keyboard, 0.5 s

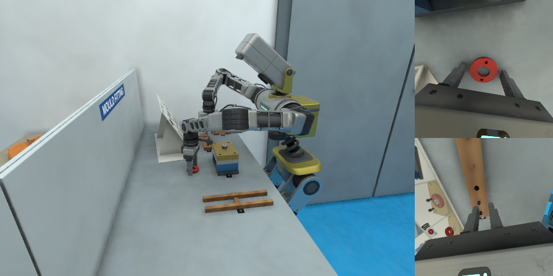R -2 485 1260, 0 100 0, 97 0 23, 22. L -84 555 984, 0 100 0, -21 0 -98, 76. Base. Camera 568, -1 38 92, 100 3 0

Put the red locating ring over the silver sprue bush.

L> x27
